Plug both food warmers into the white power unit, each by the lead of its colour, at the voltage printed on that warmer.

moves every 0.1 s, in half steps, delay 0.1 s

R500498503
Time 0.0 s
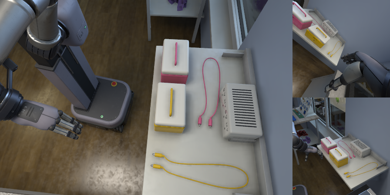C565 R441615286500600500597500475080t513490603i518589604m503590605r489590602e431577362

hold
R500502500498502501500
R502504496497504500500
R503510490494508499500e500500503
R503514485492514499500e498498507
R503518480489518498500e497496510
R502524476486522501500e497496512
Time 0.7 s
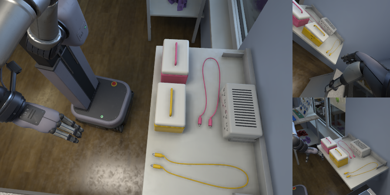C565 R442618283500600495595498467080t513490603i518589604m503590605r489590602e431577362

R501528472483526501500e498496514
R499532468481532502500e498498517
R495534466480536503500e497498520
R489538466477540503500e499498521
R483540465475542504500e498496524
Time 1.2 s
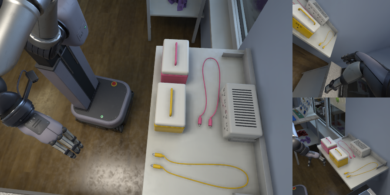C565 R441624277497599484586495450080t513490603i518589604m503590605r489590602e431576366

R476542468472546506500e497496525
R468544471472548509500e496496528
R460544477470552510500e497498530
R451542485468554514500e497498530
R440538493465556517500e497498532
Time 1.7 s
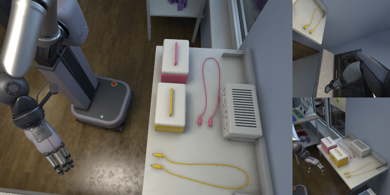C565 R433633270482593467563486424080t513490603i518589604m503590605r489590602e430575371

R432532504463556521500e497498535
R428526515461556525500e497500535
R437518520459550532500e500502533
R465506524453536538500e503504528
R516494521447516546500e511508522
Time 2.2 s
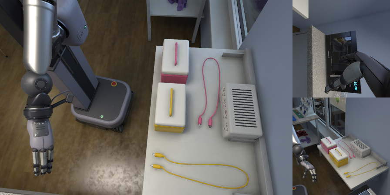C565 R421637272453575454540472413080t513490603i518589604m503590605r489590602e429575378

R580480519441492548500e518510517
R638470523433474541500e520512510
R677462534428466515500e518510501
R687454544428470465500e512506486
R670448549434482410500e503498470
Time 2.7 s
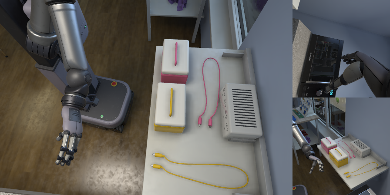C565 R449630276455542421553442439080t513490603i518589604m503590605r489590602e433577379

R636448547448494366500e496494455
R604456544463508339500e490492440
R583474543481522326500e485492424
R571500547502536328500e484498407
R566526553526548342500e481502396
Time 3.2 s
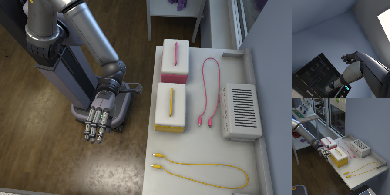C565 R469625284494550413473416453080t513490603i518589604m503590605r489590602e431576367

R560542562547554364500e479510393
R555544569562556383500e477514394
R550536575570556401500e475520401
R542522578574554416500e474522409
R537506578575550430500e474524419
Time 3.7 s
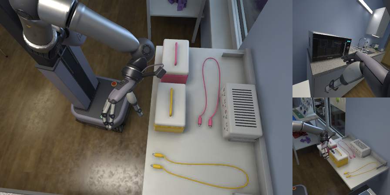C565 R482634299518577439408492462080t513490603i518589604m503590605r489590602e427579348

R530494573571546441500e475524428
R522482566566540452500e478524439
R517478555559532462500e480522447
R512474546551526471500e483518458
R507476535541520478500e486516468
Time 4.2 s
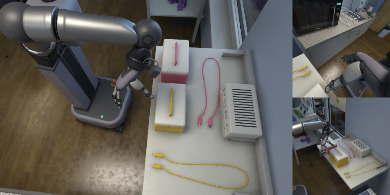C565 R486631310531589467405529489080t513490603i518589604m503590605r489590602e422583336

R505480526529514485500e490512477
R502486516518508491500
hold
hold
hold
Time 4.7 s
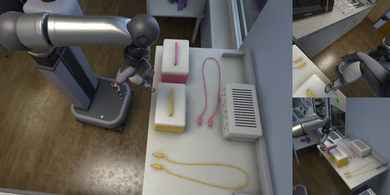C565 R487629314535591477407536499080t513490603i518589604m503590605r489590602e421584333

R500498503
hold
hold
R499496506
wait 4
B501499501
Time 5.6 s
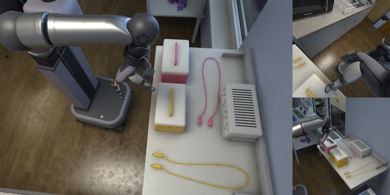C565 R487629314535591477407536499080t513490603i518589604m503590605r489590602e421584333

B505493508
B511482520
B519470534
B526461545
B532454554
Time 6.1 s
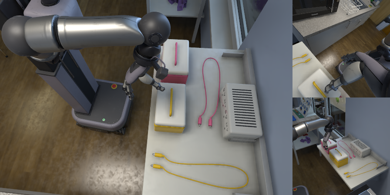C565 R499628311537591480407536491080t513490603i518589604m503590605r489590602e432584323

B536449560
B538446563
B538446563
B536448560
B532453555
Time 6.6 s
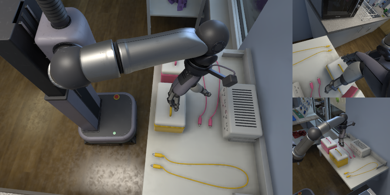C565 R536629306541591490412536469080t513490603i518589604m503590605r489590602e465584304

B527460547
B521469536
B514480524
B506491511
hold
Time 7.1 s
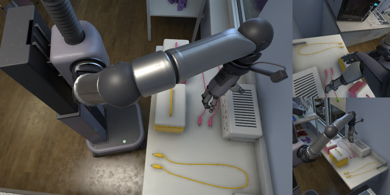C565 R552629307541591494415536461080t513490603i518589604m503590605r489590602e483584297

hold
hold
hold
hold
hold
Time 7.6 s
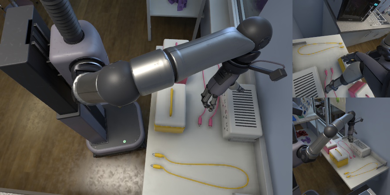C565 R551629307541591493415536461080t513490603i518589604m503590605r489590602e483584297

hold
hold
Ri499500500m500496500r500499500
Ri498500500m500476497r500485501
Ri496500500m501455480r500459492
Ri496500500m501454466r502447467
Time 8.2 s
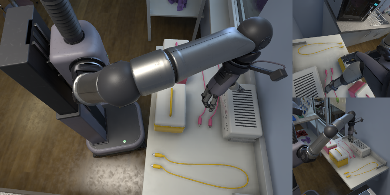C565 R551629307542591493415536461080t513490603i516589604m503575604r489581603e483584297

Rm501471462r502461457
Rr502483465
hold
Rm501500496r500499494
R498502501t500503501i500496501r500500495
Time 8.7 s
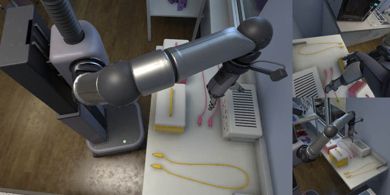C565 R551629307542591493415536461060t513489603i513588604m505536564r491533559e483584297

R495520506501508502500t500509500i500490497m500500499
R491546514500518503500t500511496i500488492r500501498
R490580523498534507500t500511492i500490489
R487606530496544511500t500512487i500491488
R485622537491552514500t500512490i500490493
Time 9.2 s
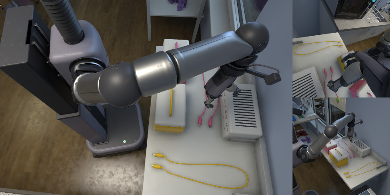C565 R550636309539591489411534470039t513503599i513573597m505537562r491534555e486586298

R482626542486556518500t501512493i501490496
R477628543480558520500t501510497i501491499
R476626541477558520500t501506499i501495500
R479614529478552517500i501495500
R487596515480544513500i500497500
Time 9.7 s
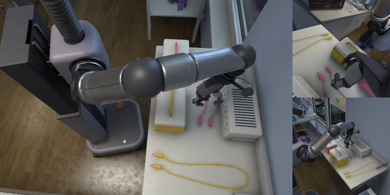C565 R545664316517592465402520507017t514518590i514559591m505537562r491534555e498593306

R491566504486530508500
Rt500503500
R497514502496506501500t500502500i500499500
R497502502t500507498i501492497m500500499r500500499
Rt500501499i500498499m501500500r501500500
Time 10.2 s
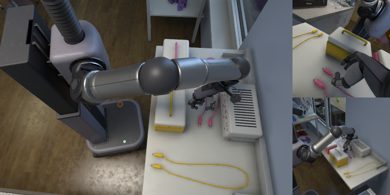C565 R544672316508590457403517518012t514521590i514556591m505536562r491534555e503598309

R498498501500500500500t500507498i501493498m500500498r500500498
Rt500499501i499504502m500500501r500500501
hold
Rr500500501
hold
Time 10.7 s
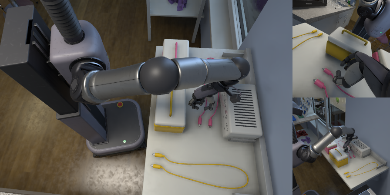C565 R544672316508590457403517518010t514523590i514556592m505536562r492534556e503598309

hold
R499506498500494503500
R499514496500486507500
R500524490501474512500
R500530487501466514500
R501534484501462514500
